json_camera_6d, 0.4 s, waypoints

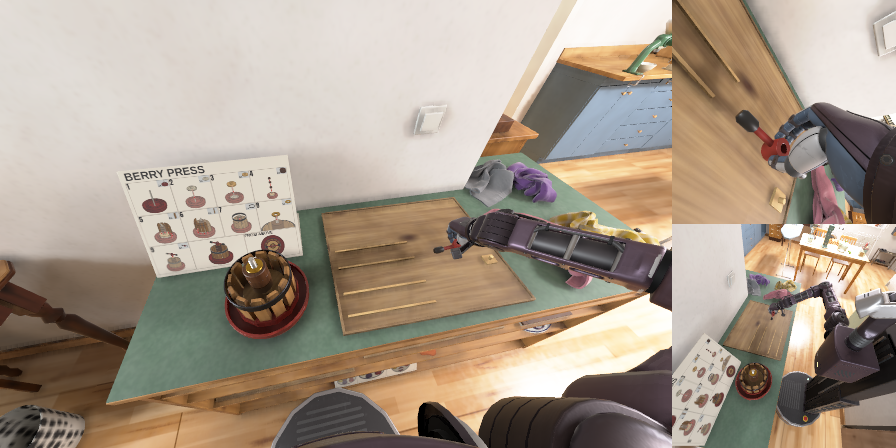R 337 54 620, 31 60 74, -18 -72 67, 20, tips 13 23 104, 20 54 105, 5 55 105, -8 34 48, -18 34 43. Base. Camera 1384, 0 -68 -74
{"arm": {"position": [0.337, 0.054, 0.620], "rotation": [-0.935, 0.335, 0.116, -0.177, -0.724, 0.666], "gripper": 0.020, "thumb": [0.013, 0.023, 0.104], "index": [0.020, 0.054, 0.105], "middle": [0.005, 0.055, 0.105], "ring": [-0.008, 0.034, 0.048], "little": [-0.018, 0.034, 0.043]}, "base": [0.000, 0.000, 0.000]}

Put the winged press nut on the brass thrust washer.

{"arm": {"position": [0.265, 0.053, 0.593], "rotation": [-0.892, 0.453, -0.004, -0.353, -0.690, 0.632], "gripper": 0.005, "thumb": [0.015, 0.042, 0.098], "index": [0.018, 0.044, 0.102], "middle": [0.005, 0.047, 0.101], "ring": [-0.008, 0.035, 0.047], "little": [-0.018, 0.035, 0.042]}, "base": [0.000, 0.000, 0.000]}
